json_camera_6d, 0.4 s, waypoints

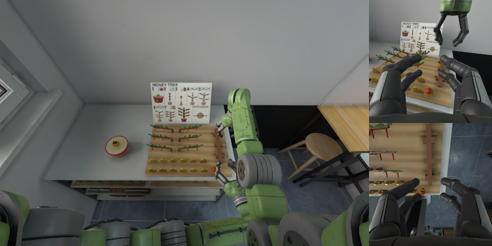R 228 53 828, 0 61 79, 100 0 0, 42, tips 18 -29 147, 18 29 146, -18 29 146, -18 -29 146. L 190 197 719, -20 -66 73, 98 -16 12, 37, tips 18 26 147, 18 -26 147, -18 -26 147, -18 26 147. Base. Head 0 52. Camera 918, 0 -61 -79
{"right": {"position": [0.228, 0.053, 0.828], "rotation": [0.003, -0.789, 0.614, 1.000, 0.001, -0.004], "gripper": 0.042, "thumb": [0.018, -0.029, 0.147], "index": [0.018, 0.029, 0.146], "middle": [-0.018, 0.029, 0.146], "ring": [-0.018, -0.029, 0.146]}, "left": {"position": [0.190, 0.197, 0.719], "rotation": [-0.037, -0.738, -0.674, 0.979, -0.163, 0.125], "gripper": 0.037, "thumb": [0.018, 0.026, 0.147], "index": [0.018, -0.026, 0.147], "middle": [-0.018, -0.026, 0.147], "ring": [-0.018, 0.026, 0.147]}, "base": [0.000, 0.000, 0.000], "head": [0.000, 0.909]}

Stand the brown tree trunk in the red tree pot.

{"right": {"position": [0.228, 0.115, 0.908], "rotation": [0.003, -0.789, 0.615, 1.000, 0.001, -0.004], "gripper": 0.042, "thumb": [0.018, -0.029, 0.147], "index": [0.018, 0.030, 0.147], "middle": [-0.018, 0.030, 0.147], "ring": [-0.018, -0.030, 0.147]}, "left": {"position": [0.189, 0.260, 0.799], "rotation": [-0.036, -0.738, -0.674, 0.979, -0.163, 0.125], "gripper": 0.037, "thumb": [0.018, 0.026, 0.147], "index": [0.018, -0.026, 0.147], "middle": [-0.018, -0.026, 0.147], "ring": [-0.018, 0.026, 0.147]}, "base": [0.000, 0.000, 0.000], "head": [-0.001, 0.909]}
